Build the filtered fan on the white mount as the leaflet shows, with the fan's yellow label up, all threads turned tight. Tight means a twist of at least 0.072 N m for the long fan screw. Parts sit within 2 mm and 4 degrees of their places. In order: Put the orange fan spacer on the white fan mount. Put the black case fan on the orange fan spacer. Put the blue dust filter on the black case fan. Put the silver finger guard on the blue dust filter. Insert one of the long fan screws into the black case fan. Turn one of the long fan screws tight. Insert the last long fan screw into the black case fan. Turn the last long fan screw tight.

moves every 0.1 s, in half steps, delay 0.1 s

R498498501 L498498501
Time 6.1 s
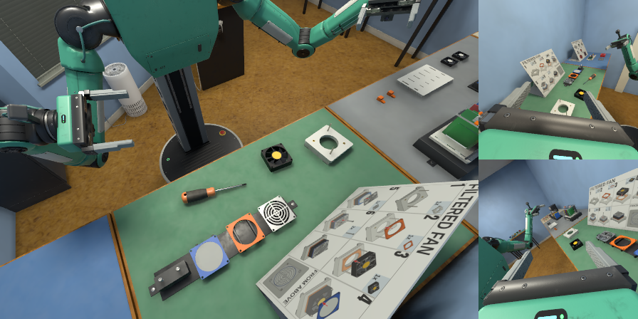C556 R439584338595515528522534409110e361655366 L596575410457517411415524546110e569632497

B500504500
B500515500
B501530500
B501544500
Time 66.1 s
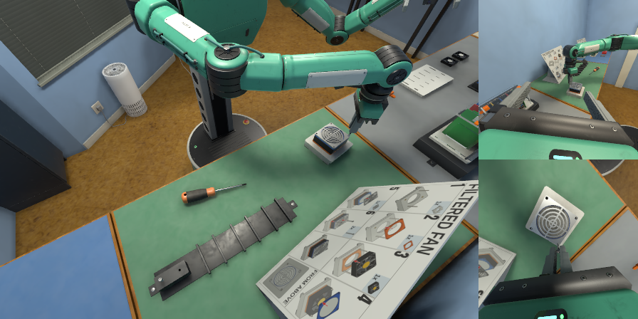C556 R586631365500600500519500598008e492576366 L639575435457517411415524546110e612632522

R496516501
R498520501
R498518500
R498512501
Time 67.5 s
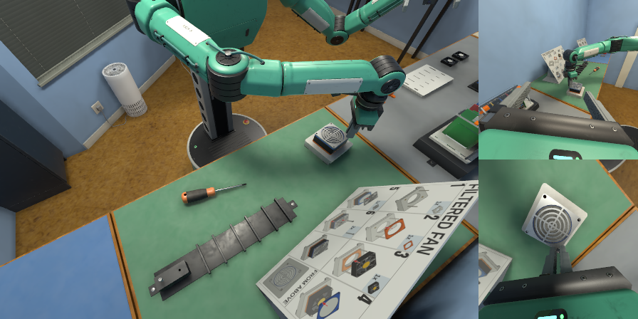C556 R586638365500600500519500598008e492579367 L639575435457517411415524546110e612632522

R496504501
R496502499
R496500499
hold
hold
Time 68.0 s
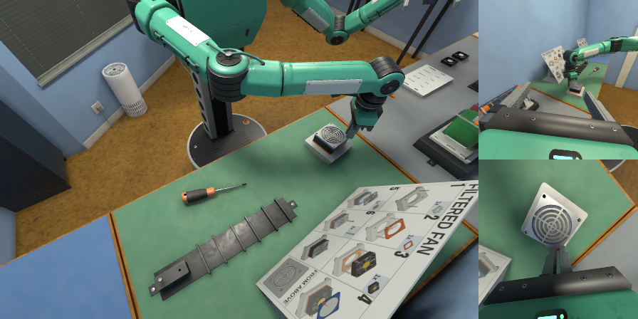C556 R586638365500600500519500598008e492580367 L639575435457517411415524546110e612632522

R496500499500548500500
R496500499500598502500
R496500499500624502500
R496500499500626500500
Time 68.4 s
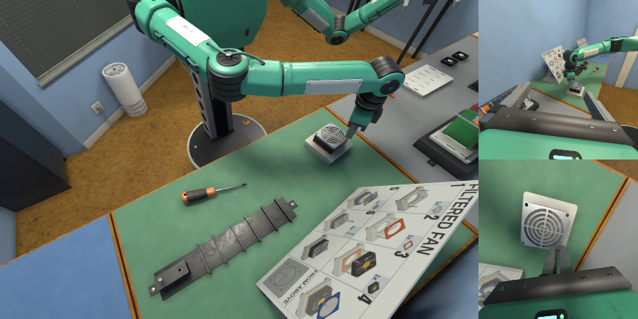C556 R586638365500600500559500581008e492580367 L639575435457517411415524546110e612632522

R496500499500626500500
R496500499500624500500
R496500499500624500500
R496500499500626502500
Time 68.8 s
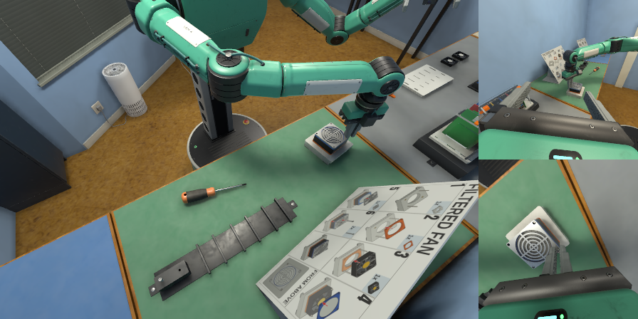C556 R586638365500600500600500505008e492580367 L639575435457517411415524546110e612632522

R496500499500626502500
R496500499500626500500
R496500499500624500500
R496500499500624500500
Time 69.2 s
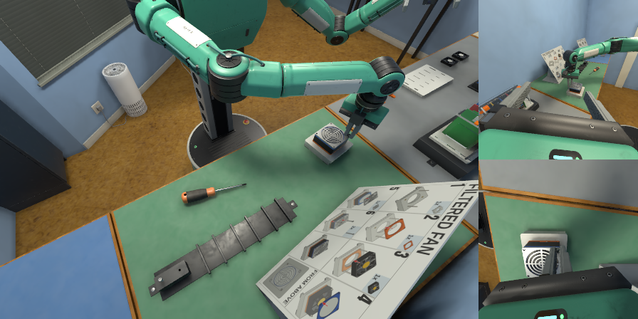C556 R586638365500600500565500424008e492581367 L639575435457517411415524546110e612632522

R496500499500624502500
R494500499501624502500
R496500499500624500500
R496500499500624500500
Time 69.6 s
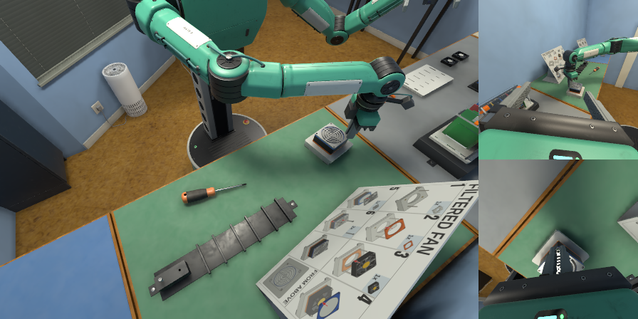C556 R586638365500600500482500402008e493581367 L639575435457517411415524546110e612632522

R496500499500626500500
R496500499500624502500
R496500499500626502500
R496500499500626502500e506512508
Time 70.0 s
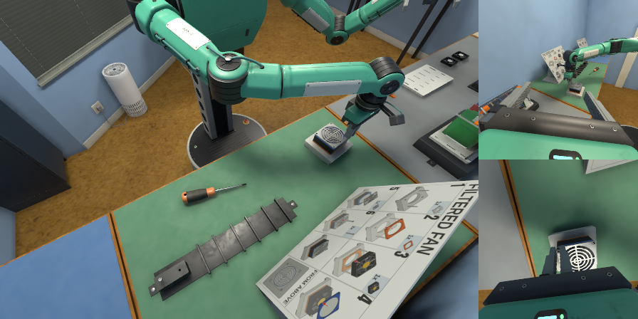C556 R586638365500600500412500452008e492582367 L639575435457517411415524546110e612632522

R496500499500626502500
R496500499500624502500
R496500499500624500500
R496500499500624500500
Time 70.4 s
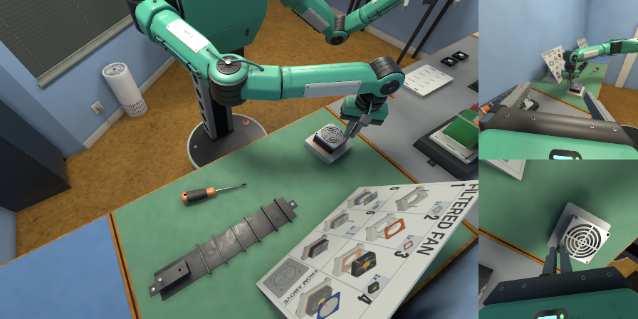C556 R586639365500600500408500540008e493584367 L639575435457517411415524546110e612632522

R496500499500624500500
R496500499500616502500
R496500499501574502500
R496500499500528500510
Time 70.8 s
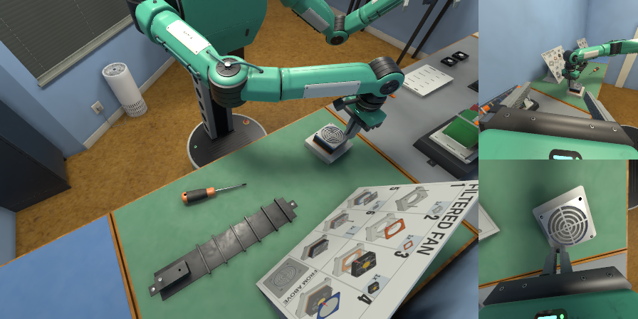C556 R586639365500600499468500595008e492585368 L639575435457517411415524546110e612632522

R496500499500506500508
R496500501500500500500
hold
hold
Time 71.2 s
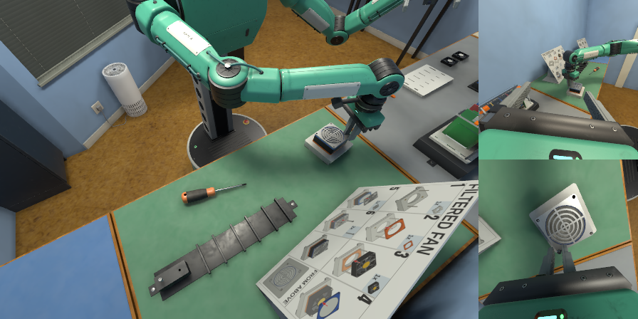C556 R586639365500600500473500596016e492585368 L639575435457517411415524546110e612632522

R498496501
hold
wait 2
R498498501500450500500
R498498501500400498500
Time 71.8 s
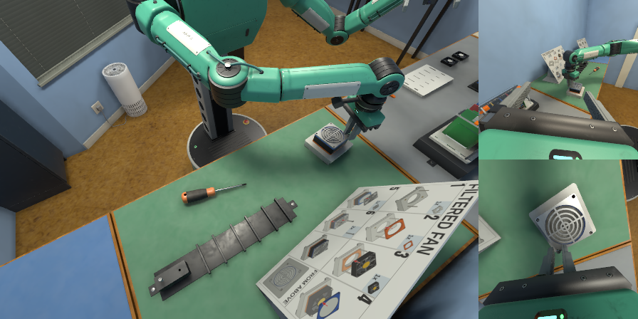C556 R586639365500600500473500596016e492585368 L639575435457517411415524546110e612632522

R498498501500378498500
R496496499499376498500
R498496501499374498500
R498498501500376500500
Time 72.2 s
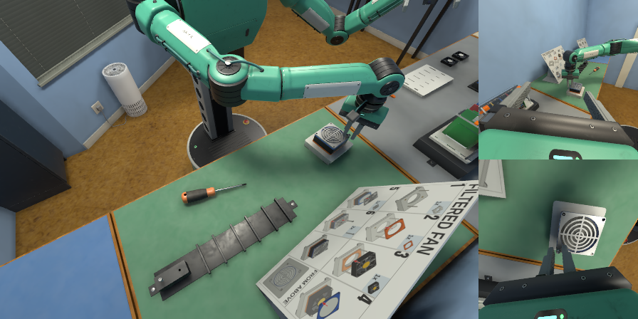C556 R586639365500600500413500549016e492584367 L639575435457517411415524546110e612632522

R498498501500376500500
R498496501500376498500
R496496501500374498500
R496498501499374498500
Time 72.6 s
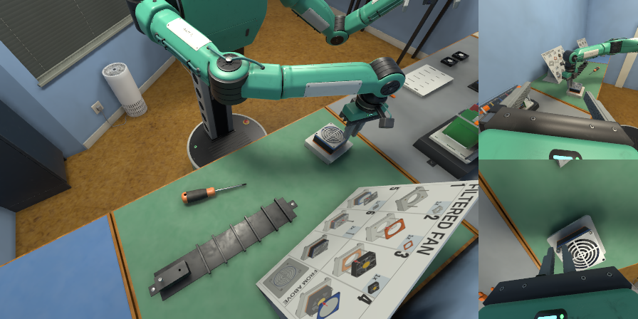C556 R586639365500600500407500463016e493582367 L639575435457517411415524546110e612632522

R498498501499376498500
R498496501500376498500
R498496501500376500500
R498498501500376500500
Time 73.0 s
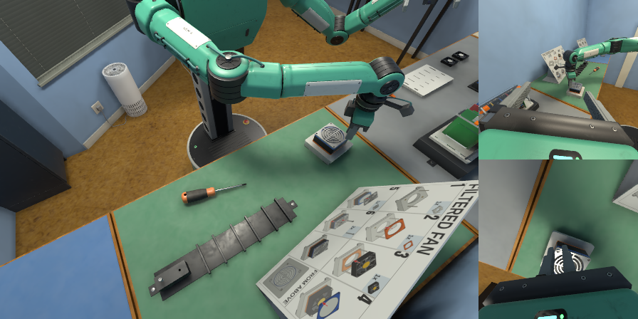C556 R586638365500600500472500404016e492581367 L639575435457517411415524546110e612632522

R498498501500374498500
R496498499500376498500
R496496499499376498500
R498496501499374498500
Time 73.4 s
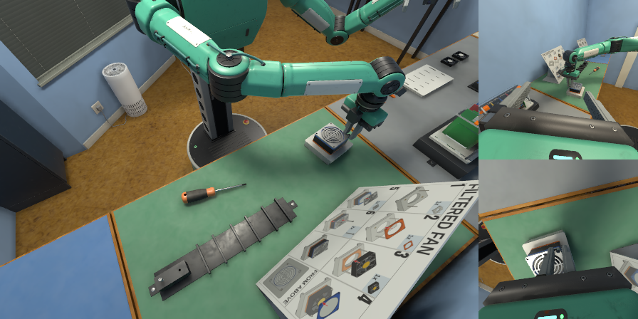C556 R586638365500600500557500418016e493580367 L639575435457517411415524546110e612632522

R498496501500376500500
R498498501500376500500
R498498501500376500500
R496498501500374498500
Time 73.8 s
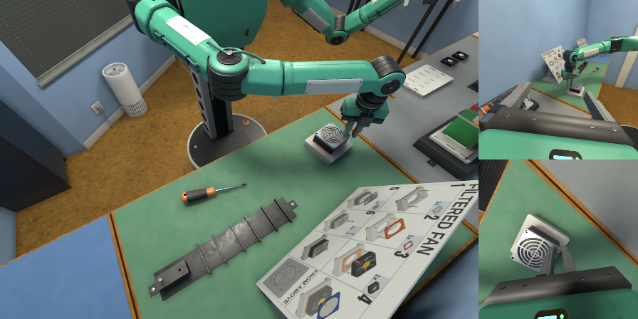C556 R586638365500600500600500493016e493579367 L639575435457517411415524546110e612632522

R496496501500376498500
R496496501500376500500
R498498501498376500500
R500498502499384498484
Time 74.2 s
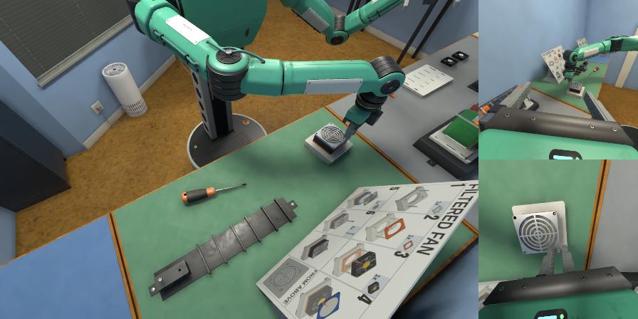C556 R586638365500600500567500574016e493579367 L639575435457517411415524546110e612632522

R498498501500424498500
hold
hold
R496498501500508500500
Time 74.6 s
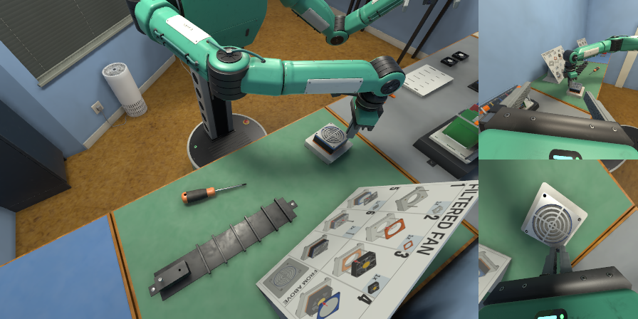C556 R586638365500600500518500598007e493578367 L639575435457517411415524546110e612632522

R496498501500550500500
R496498501500596502500e504512507
R496498501500620502500
R498498501500624500500
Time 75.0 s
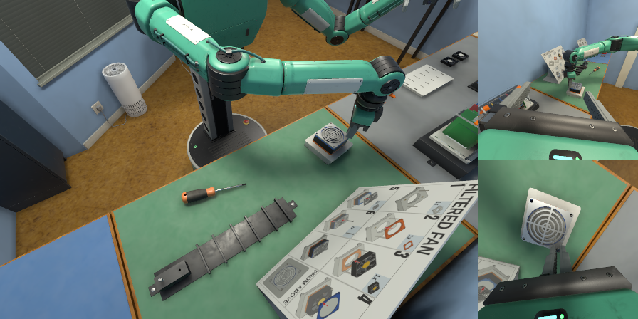C556 R586638365500600500550500586007e492579367 L639575435457517411415524546110e612632522

R498498501500624500500
R498498501502624500500
R498498501502624500500
R498498501500626500500
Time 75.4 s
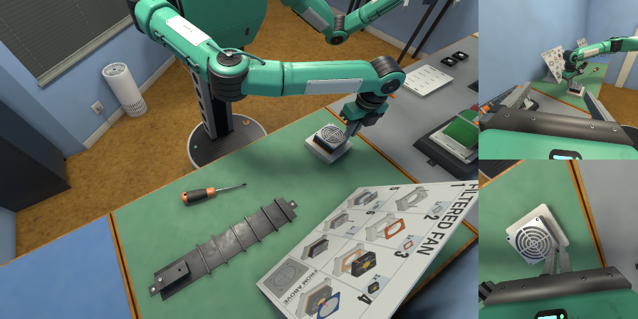C556 R586638365500600500599500515007e493580367 L639575435457517411415524546110e612632522

R498498501500626500500
R498498501500624500500
R498498501500624500500
R498498501500624500500
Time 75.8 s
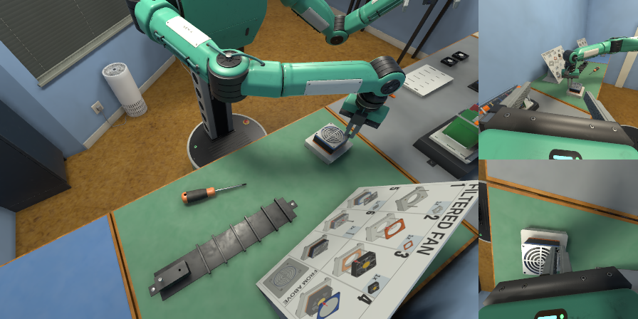C556 R586638365500600500573500432007e493580367 L639575435457517411415524546110e612632522

R498498501500626500500
R498498501500626500500
R498498501500626500500
R498498500502624500500
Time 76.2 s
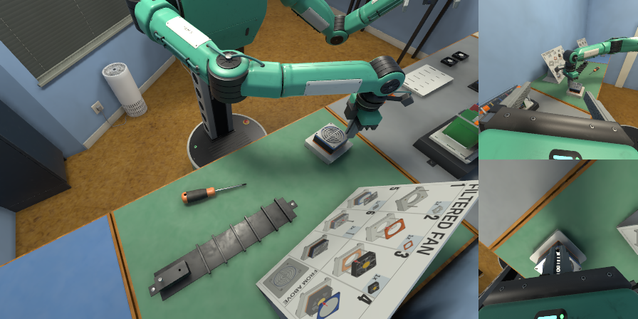C556 R586638365500600499492499400007e493581367 L639575435457517411415524546110e612632522

R498498500502624500500
R498498500500624500500
R498498500500624500500
R498498500500624502500
